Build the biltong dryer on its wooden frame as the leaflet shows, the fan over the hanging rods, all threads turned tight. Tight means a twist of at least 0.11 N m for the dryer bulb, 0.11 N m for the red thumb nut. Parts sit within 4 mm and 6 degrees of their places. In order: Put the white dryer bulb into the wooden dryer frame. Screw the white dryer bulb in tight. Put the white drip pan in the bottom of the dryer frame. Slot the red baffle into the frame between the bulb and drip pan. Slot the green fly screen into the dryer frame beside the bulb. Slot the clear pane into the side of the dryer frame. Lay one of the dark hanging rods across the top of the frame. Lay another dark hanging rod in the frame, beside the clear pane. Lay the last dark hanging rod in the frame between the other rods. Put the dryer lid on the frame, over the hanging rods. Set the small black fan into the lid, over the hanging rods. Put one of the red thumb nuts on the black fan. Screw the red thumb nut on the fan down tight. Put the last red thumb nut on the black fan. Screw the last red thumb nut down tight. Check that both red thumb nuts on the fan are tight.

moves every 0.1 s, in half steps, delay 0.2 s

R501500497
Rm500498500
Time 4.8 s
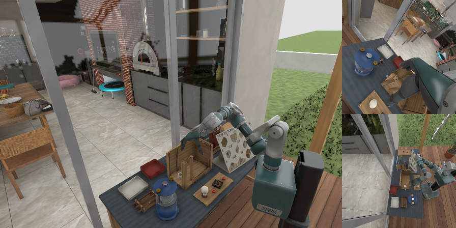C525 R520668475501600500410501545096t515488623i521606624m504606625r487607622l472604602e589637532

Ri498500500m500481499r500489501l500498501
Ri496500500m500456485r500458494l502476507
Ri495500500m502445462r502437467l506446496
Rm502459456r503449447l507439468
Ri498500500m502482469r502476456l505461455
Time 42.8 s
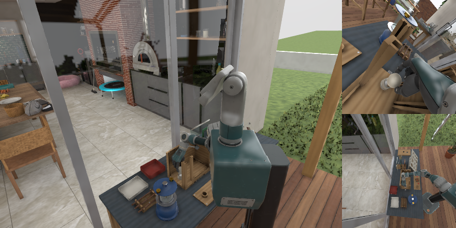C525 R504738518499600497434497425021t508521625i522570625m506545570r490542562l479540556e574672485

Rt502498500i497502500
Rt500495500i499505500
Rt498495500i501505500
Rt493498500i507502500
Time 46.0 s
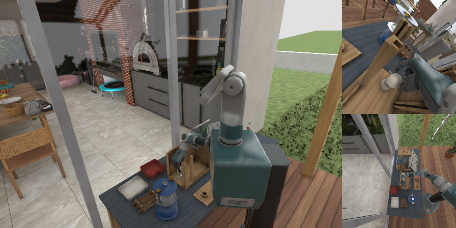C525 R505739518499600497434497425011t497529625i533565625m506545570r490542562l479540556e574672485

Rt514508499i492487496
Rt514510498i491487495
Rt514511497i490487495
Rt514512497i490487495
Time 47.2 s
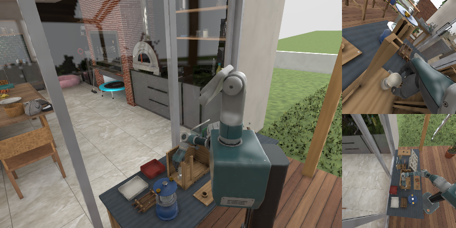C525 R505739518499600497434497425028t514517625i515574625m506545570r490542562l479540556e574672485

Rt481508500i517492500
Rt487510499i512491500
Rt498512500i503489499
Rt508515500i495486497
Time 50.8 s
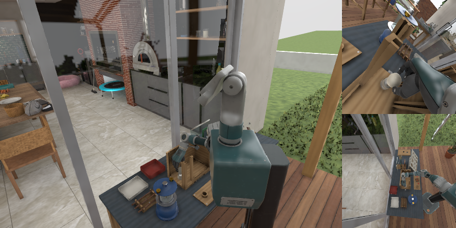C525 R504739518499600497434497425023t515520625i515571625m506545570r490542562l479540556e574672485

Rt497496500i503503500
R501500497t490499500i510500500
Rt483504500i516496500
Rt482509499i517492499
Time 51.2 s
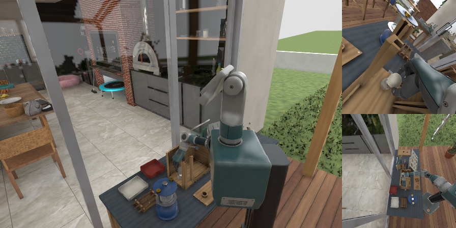C525 R505739518499600497434497425030t511515625i519575625m506545570r490542562l479540556e574672485

Rt489510499i511491499
Rt499512500i501489499
Rt508515500i493486497
Rt511515499i490484496
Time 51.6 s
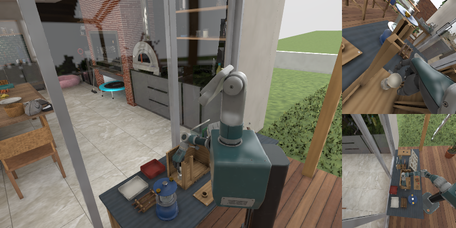C525 R505739518499600497434497425015t494525624i535566625m506545570r490542562l479540556e574672485

Rt513508500i492487496
Ri492488496
Rt513507499i491488496
Rt513508499i490488496
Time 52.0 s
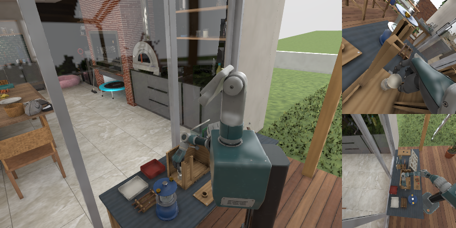C525 R504739518499600497434497425012t499528625i532566625m506545570r490542562l479540556e573672485

Rt514510498i490488496
Rt514511497i491487495
Rt514513496i493486495
Rt512514497i494485496
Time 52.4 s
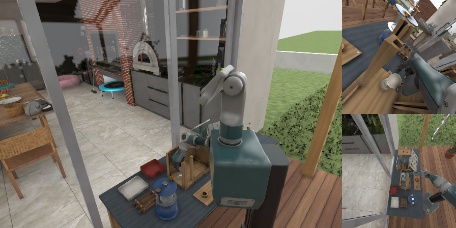C525 R504739518499600497434497425019t505523625i524569625m506545570r490542562l479540556e574672485

Rt510515496i497485496
Rt502498500i497502500
Rt500495500i500505500
Rt498495500i501505500
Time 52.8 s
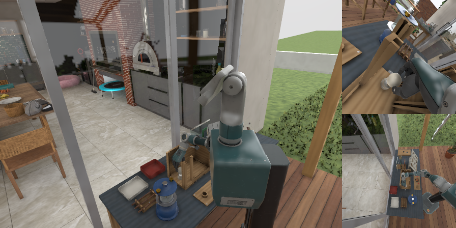C525 R504739518499600497434497425023t515520625i515571625m506545570r490542562l479540556e574672485

Rt493497500i508502500
Rt485502500i514498500
Rt482507500i518493500
Rt486510500i514491500
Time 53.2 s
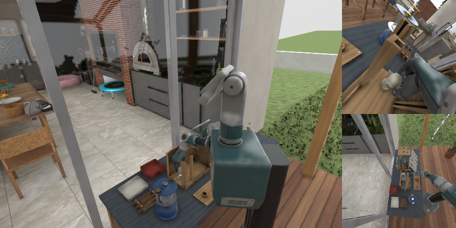C525 R505739518499600497434497425030t510515625i520575625m506545570r490542562l479540556e574672485

Rt496511500i505490500
Rt506514500i496487498
Rt511516499i491484496
Rt512509500i491486496
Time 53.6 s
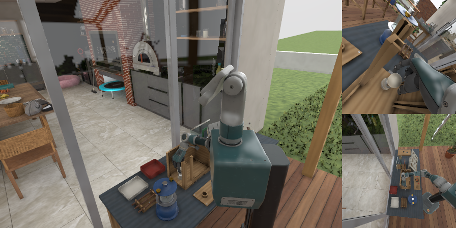C525 R505739518499600497434497425012t496528625i535565625m506545570r490542562l479540556e574672485

Rt512508500i491487496
Rt512508500i490488496
R502500499t513509498i490488495
Rt514510498i490488495
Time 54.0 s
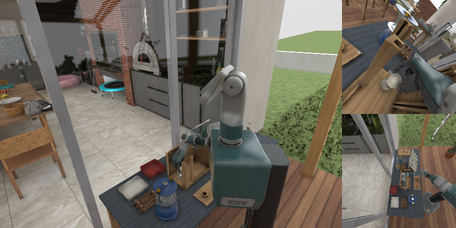C525 R504739518499600497434497425014t500526625i532566626m506545570r490542562l479540556e574672485

Rt514511497i491487495
Rt514513497i492486496
Rt512514496i493485496
Rt510516496i495485496
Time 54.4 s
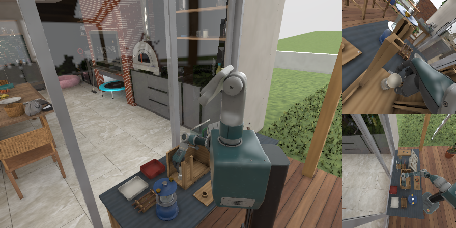C525 R504739518499600497434497425021t508521625i523570625m506545570r490542562l479540556e573672485

Rt502499499i496501499
Rt500496500i499504500
Rt499495500i500505500
Rt495497500i504503500
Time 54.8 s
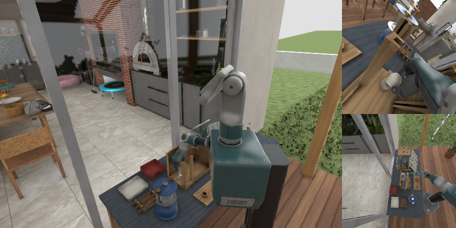C525 R505739518499600497434497425025t515519625i515572625m506545570r490542562l479540556e574672485

Rt488500500i511499500
Rt482505500i517494500
Rt483509499i517492500
Rt491510500i509491500
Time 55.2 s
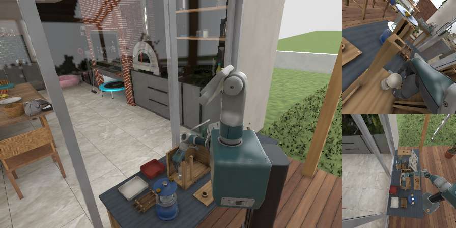C525 R505739518499600497434497425029t506516625i523575625m506545570r490542562l479540556e574672485

Rt502513500i499489498
Rt510515500i492485497
Rt511515500i490484496
Rt512508500i492487496
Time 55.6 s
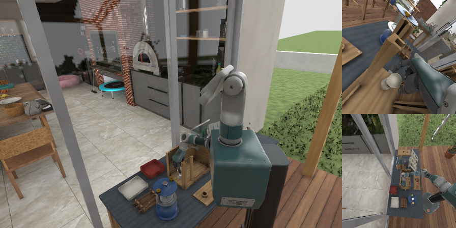C525 R505739518499600497434497425011t497529625i534565625m506545570r490542562l479540556e574672485

Rt513508500i492488496
Rt514508499i491488496
Rt514509498i490488495
Rt514510497i490487495
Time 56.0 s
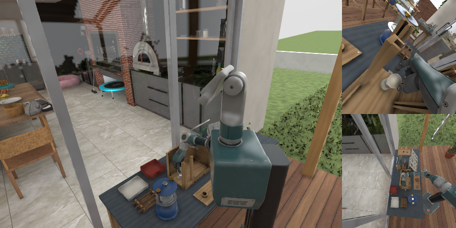C525 R504739518499600497434497425014t500527625i532567625m506545570r490542562l479540556e573672485

Rt514512497i491486495
Rt513513497i492486496
Rt512515497
Rt509516496i497485496
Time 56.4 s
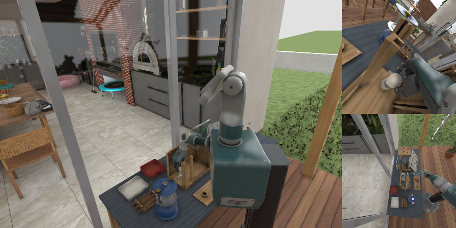C525 R504739518499600497434497425022t510521625i519570625m506545570r490542562l479540556e573672485

Rt501497499i498503500
Rt500494499i500505500
Rt497495500i503505500
R501500497t491498500i509502500
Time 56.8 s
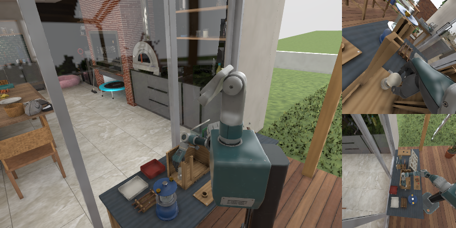C525 R505739518499600497434497425025t515519624i514572625m506545570r490542562l479540556e574672485

Rt484503500i515497500
Rt481508500i517492500
Rt487510500i512491500
Rt498512500i503489499
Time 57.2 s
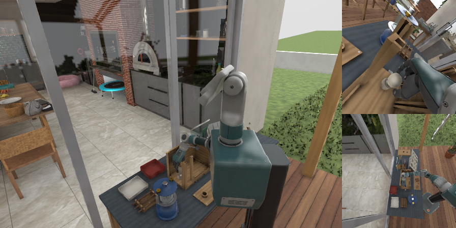C525 R505739518499600497434497425026t499518625i530572625m506545570r490542562l479540556e573672485

Rt507515500i494486497
R501498497t511516500i490484496
Rt512508500i491486496
Ri492487496
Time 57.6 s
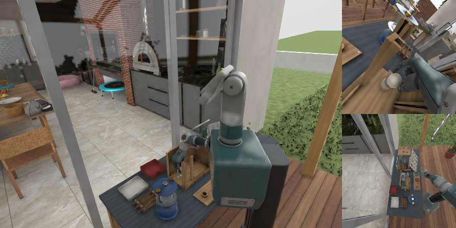C525 R504739518499600497434497425011t497529625i534565625m506545570r490542562l479540556e573673485

Rt513508499i491488496
Rt514509498i491488495
Rt514510498i490488495
Rt514511497i491487495
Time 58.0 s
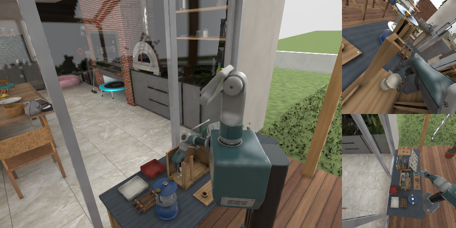C525 R504739518499600497434497425016t501525625i529568625m506545570r490542562l479540556e573673485

Rt514513497i492486496
Rt513514496i494485496
Ri496485496
Rt503498500i496501500
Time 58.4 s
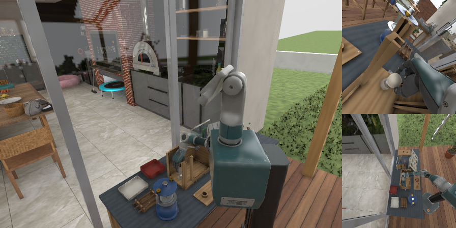C525 R504739518499600497434497425022t511520625i518571625m506545570r490542562l479540556e573673485

Rt501495500i499505500
Rt499495500
Rt495497500i506503500
Rt487501500i513499500
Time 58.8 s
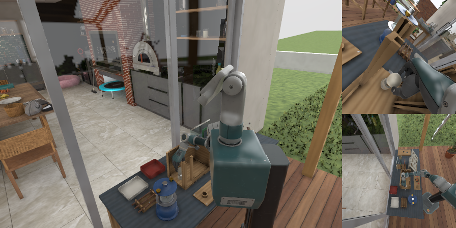C525 R505739518499600497434497425028t514516625i515575625m506545570r490542562l479540556e574672485

Rt482506500i518494500
Rt483509499i515492500
Rt493511499i507490499
Rt504514500i497487498
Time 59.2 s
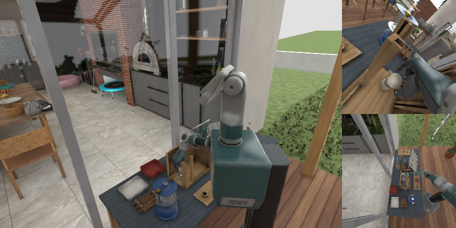C525 R505739518499600497434497425023t496519625i533570625m506545570r490542562l479540556e574672485

Rt511516500i492484496
Rt513510501i491486497
Rt512508500
Rt513508499i491488496
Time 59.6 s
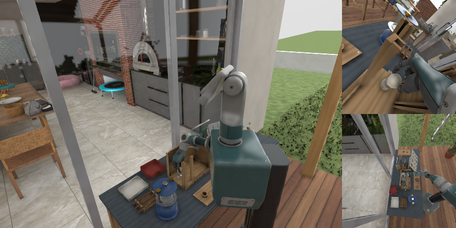C525 R504739518499600497434497425011t497529625i534564625m506545570r490542562l479540556e573673485

Rt513508498i490488495
Rt513509498i489488495
Rt514511497i490488495
Rt514512497i492487496
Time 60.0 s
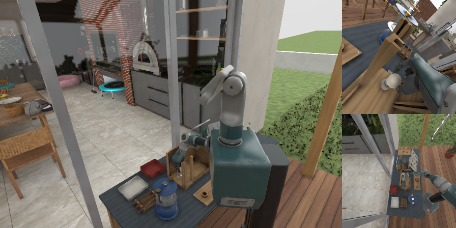C525 R504739518499600497434497425016t502525625i529568625m506545570r490542562l479540556e573673485

Rt513514497i493486496
Rt511515497i495485496
Rt503499500i495501500
Rt501496500i498503500
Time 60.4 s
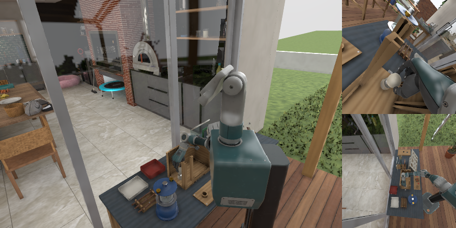C525 R504739518499600497434497425022t513520625i517571625m506545570r490542562l479540556e573672485

Rt500495500i500505500
R501500497t497496500i503503500
Rt490499500i510501500
Rt483504500i516496500
